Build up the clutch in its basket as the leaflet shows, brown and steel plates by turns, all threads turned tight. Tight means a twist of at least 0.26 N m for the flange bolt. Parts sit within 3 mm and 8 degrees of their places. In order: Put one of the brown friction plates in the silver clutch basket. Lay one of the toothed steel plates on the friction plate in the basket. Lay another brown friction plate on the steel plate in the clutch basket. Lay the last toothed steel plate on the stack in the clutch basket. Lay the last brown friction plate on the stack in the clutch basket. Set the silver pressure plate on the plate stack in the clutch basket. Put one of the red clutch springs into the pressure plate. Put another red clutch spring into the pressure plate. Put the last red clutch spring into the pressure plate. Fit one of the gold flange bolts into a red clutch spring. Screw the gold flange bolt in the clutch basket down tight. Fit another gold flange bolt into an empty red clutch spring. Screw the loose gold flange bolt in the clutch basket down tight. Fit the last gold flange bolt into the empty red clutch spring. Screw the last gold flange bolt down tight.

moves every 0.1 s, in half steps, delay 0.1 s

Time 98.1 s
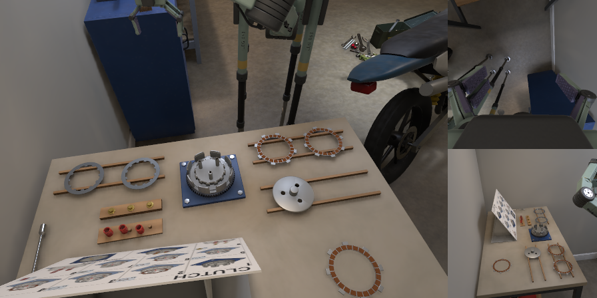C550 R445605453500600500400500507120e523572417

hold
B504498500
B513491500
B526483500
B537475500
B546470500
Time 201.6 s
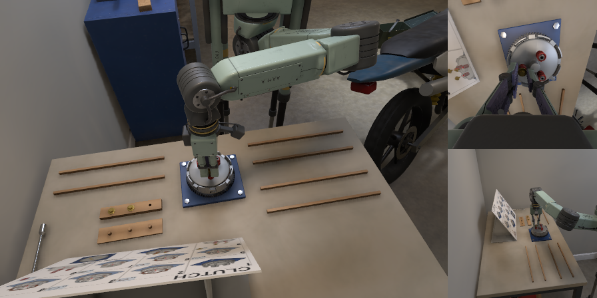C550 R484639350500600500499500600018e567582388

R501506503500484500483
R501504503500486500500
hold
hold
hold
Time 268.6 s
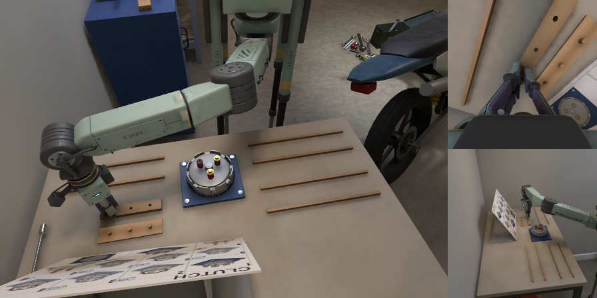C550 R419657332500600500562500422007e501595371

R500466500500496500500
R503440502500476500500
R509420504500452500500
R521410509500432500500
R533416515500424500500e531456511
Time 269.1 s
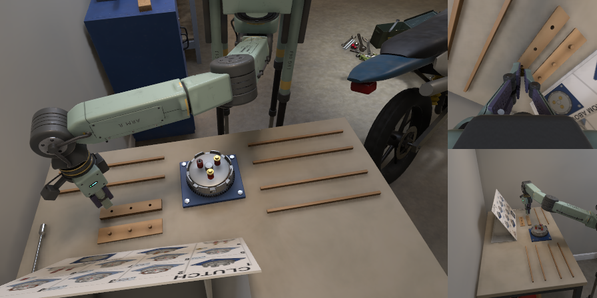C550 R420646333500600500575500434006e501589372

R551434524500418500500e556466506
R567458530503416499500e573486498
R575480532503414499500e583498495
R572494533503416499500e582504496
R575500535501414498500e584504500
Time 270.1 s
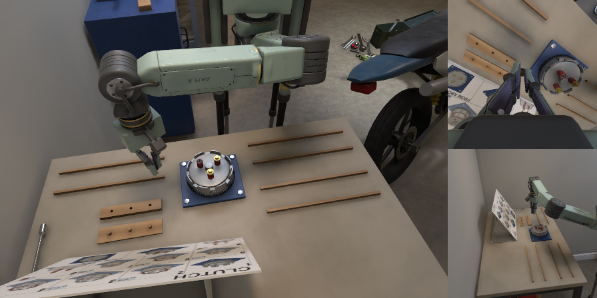C550 R454631348500600499570501571006e539582375

R591504541501422498500e589476547
R586506540501432498500e582478549
R564514530503454499500
R540522519503478499500
R518520509
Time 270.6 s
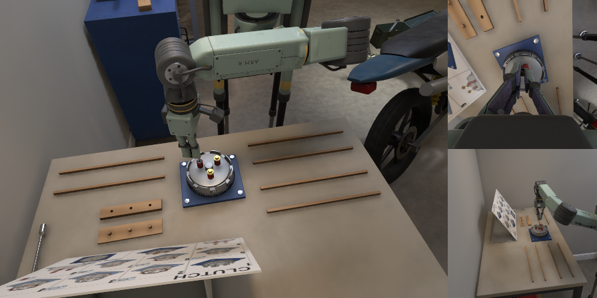C550 R475632358500600499514501599006e561578386

R506510502
hold
R500502500
hold
hold
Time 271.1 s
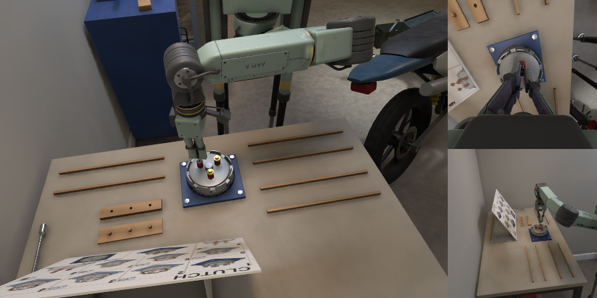C550 R477635359500600500512500599006e563579387

hold
R498508499
R497514501
R499516502
R500512500
R500510500
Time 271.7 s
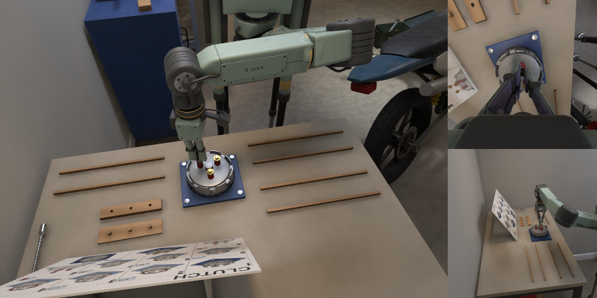C550 R477638359500600500512500599006e563580387

R500510500
R500508500
hold
hold
R500502500500548500500
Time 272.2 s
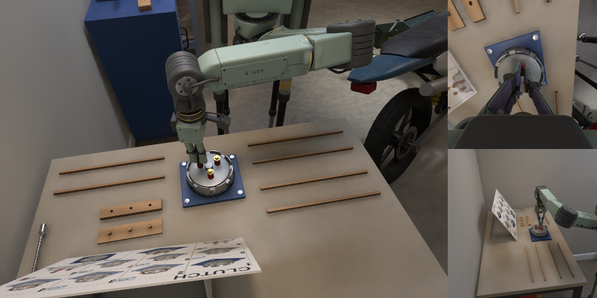C550 R477639359500600500512500599006e563580386

R500502500500598500500
R501502498502620501500e503552478
R501502498502620501500
R501502498500622500500
R501502498499620502500
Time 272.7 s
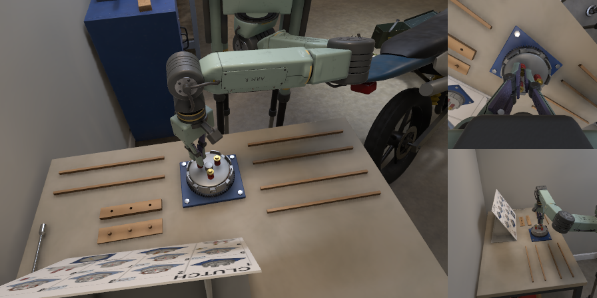C550 R477639359500600500584500553006e564591382

R501502498502622501500e501526491
R501502498500620500500e499516494
R499502497500624500500e499506497
R499502497500620500500e500500500
R498502499500622500500e499508497
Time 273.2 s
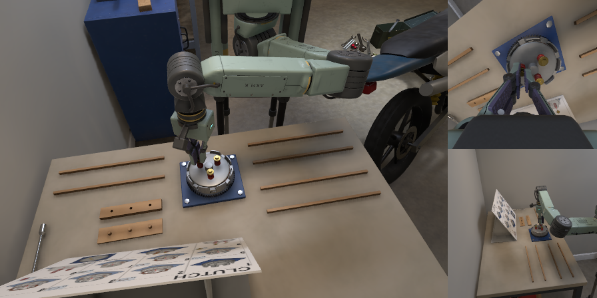C550 R478639359500600500591500458006e564595380

R498502499500620500500e500500500
R498502499500622500500
R498502499500618500500e499494502
R498502499500620500500e500500500
R498502499500620500500e501492503
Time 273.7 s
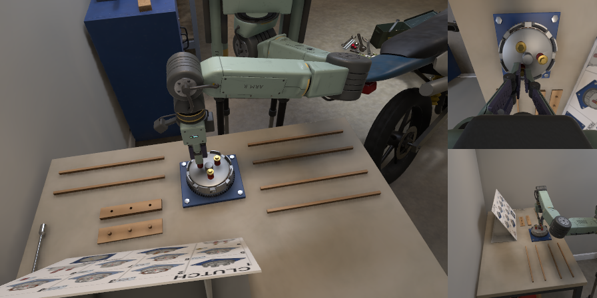C550 R477639359500600500491500400006e563595380

R498502499500620500500e498500499
R497502501500620500500e499494502
R499502502500620500500e500500500
R499502502500622500500e499508497
R499502502500622500500e500500500
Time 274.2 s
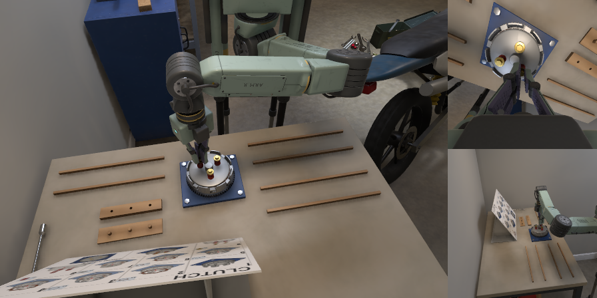C550 R477639359500600500407500463006e563595380

R499502502500620500500
R499502502500620500500e499496502
R500502500500614500511e502500501
R500502500500572500500
R500502500500526500500
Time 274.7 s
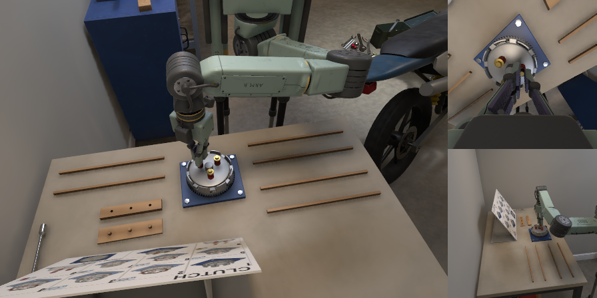C550 R477639359500600500417500556007e563595380

hold
R500502500500492500500
R500498500500450500500
R500496500500406500500
R499496497500384500500
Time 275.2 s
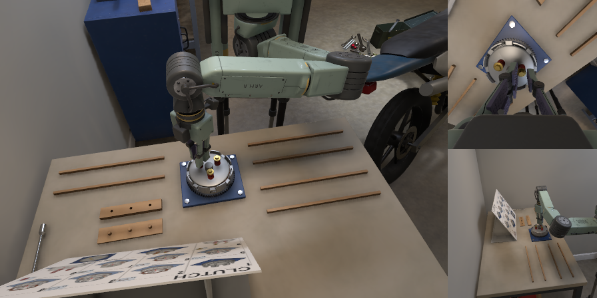C550 R477639359500600500416500554018e563595380

R499498497500380500500e500450519
R501500498500378500500e500464514
R501500498500378500500e500484507
R501500498500378500500e502498501
R501500498500378500500e502500501
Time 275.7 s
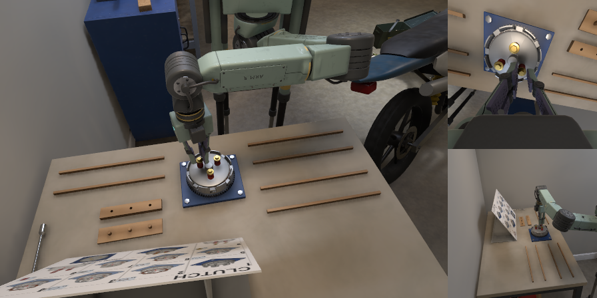C550 R477639359500600500413500451018e563586384

R501500498500378500500e503500502
R503500499500378500500e503500502
R502500501500380500500e504508498
R502500501500380500500e502500501
R500500500500380500500e502502501
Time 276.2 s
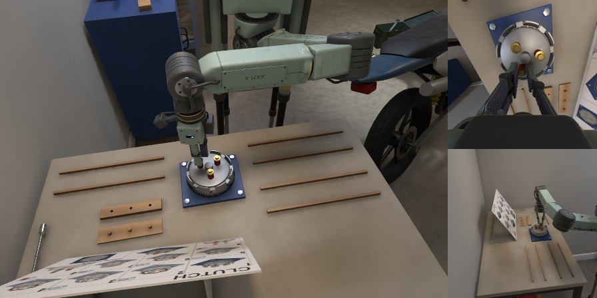C550 R477639359500600500505500400018e564586384

R502500501498380499500e501496503
R502500501498380499500e501502498
R502500501500380500500e502498501
R499500502500378500500e501506498
R499500502500378500500e501496503
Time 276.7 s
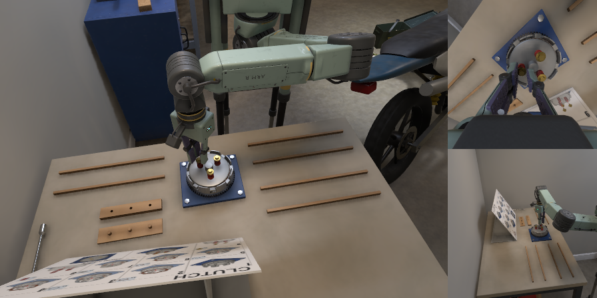C550 R478639359500600500591500459018e564586384

R499500502500380500500e501504498
R502500501500378500500e501494503
R499500502500380500500e500500500
R499500502500380500500e498490503
R497500501500380500500e498490503
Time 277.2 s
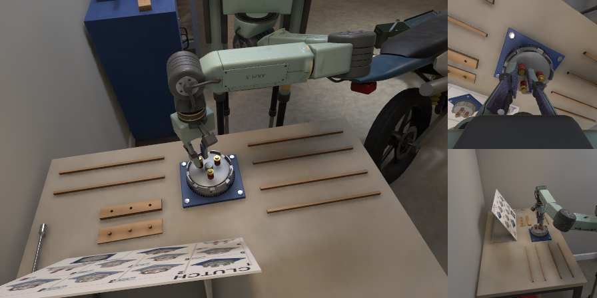C550 R478639359500600500577500564018e564586384

R500500500500388500500e498492503
R500502500500426500500
R500502500
hold
hold
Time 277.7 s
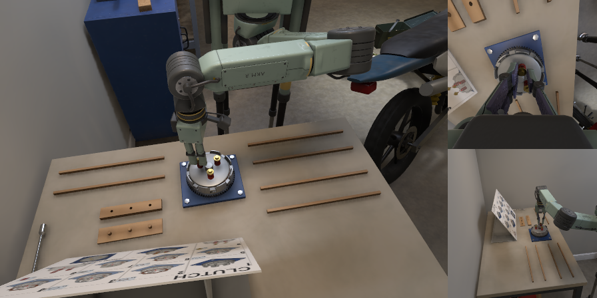C550 R477639359500600500512500599018e564583385

R500502500500484500500
R499504502500472500483
R499502502500478500500
hold
hold
